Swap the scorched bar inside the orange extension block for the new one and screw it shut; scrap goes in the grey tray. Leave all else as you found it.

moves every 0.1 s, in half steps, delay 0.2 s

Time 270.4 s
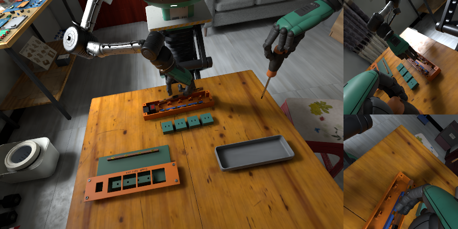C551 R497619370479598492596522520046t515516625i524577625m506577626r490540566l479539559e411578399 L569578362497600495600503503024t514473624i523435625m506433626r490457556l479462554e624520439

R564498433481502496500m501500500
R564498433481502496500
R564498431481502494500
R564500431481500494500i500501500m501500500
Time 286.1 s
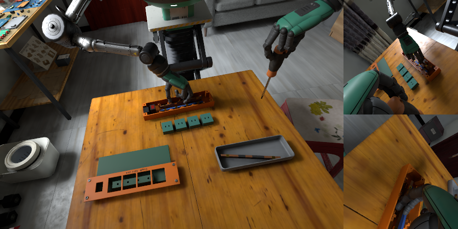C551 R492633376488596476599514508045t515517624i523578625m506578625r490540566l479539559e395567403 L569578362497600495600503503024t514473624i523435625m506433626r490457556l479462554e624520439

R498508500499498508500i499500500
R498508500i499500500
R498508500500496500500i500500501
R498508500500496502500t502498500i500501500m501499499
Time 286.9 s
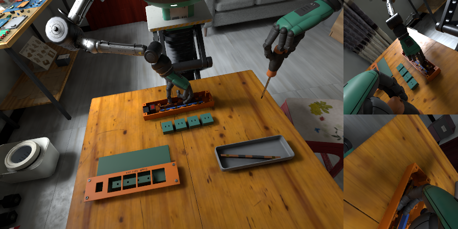C551 R492635376480595478597523511046t515516625i524577625m506577625r490540566l479539559e398568400 L569579363497600495600503503024t514473624i523435625m506433626r490457556l479462554e624520439

hold
hold
Rt500501500
R500500498502498500500i499502501m501500501
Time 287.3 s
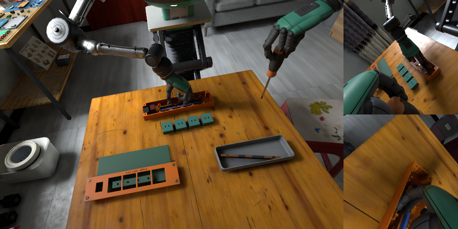C551 R492635376479596482597523511046t516515625i524577625m506577625r490540566l479539559e399568399 L569578362497600495600503503024t514473624i523435625m506433626r490457556l479462554e624520439

R500500498508494501500
R499498496510492501500t500501500e508492485
R501498496512492502500t500501500
R499498496510494497500
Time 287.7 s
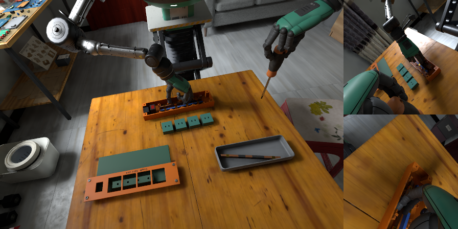C551 R492634376479597486596523515046t516516625i524577626m507577626r490540566l479539559e400567398 L569579362497600495600503503024t514473624i523435625m506433626r490457556l479462554e624520439

R498500498507496489500
R496504499504498485500
R496506499502498488500
R498506500503500492500i499500499m501500499
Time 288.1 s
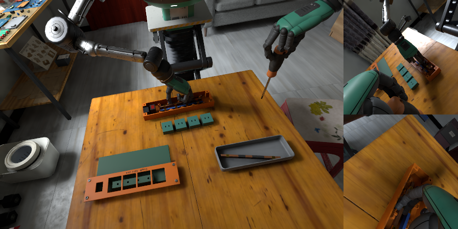C551 R492635375483598490596518519046t516516625i524578626m507577626r490540566l479539559e399566398 L569579362497600495600503503024t514473624i523435625m506433626r490457556l479462554e624520439

R498504500503500492500
R498504500503500492500t500501500m500500499
R496502501501500490500
R496502501501498490500i498500500
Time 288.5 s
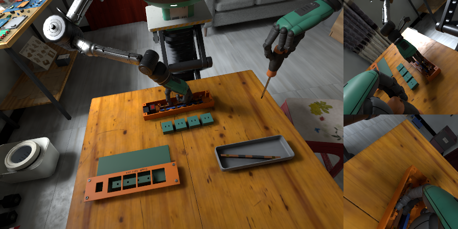C551 R492635375489599492597512520047t515515624i524578625m507577625r490540566l479539559e397566399 L569578362497600495600503503024t514473624i523435625m506433626r490457556l479462554e624520439

R496502501503498490500
R496502499503500490500
R496502499502500488500i500499500
R498502500502500488500m500500501
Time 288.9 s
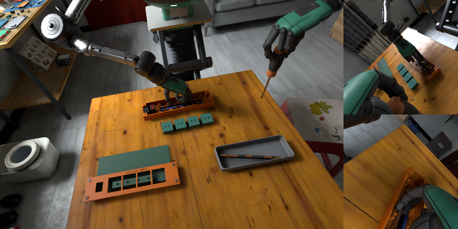C551 R492634375495600493598506521047t515516624i523578625m506577625r490540566l479539559e395565401 L569578362497600495600503503024t514473624i523435625m506433626r490457556l479462554e624520439

R498502500503500490500t500502500
R498502500503500490500i501500500
R498500498503500490500
R498498500503500492500
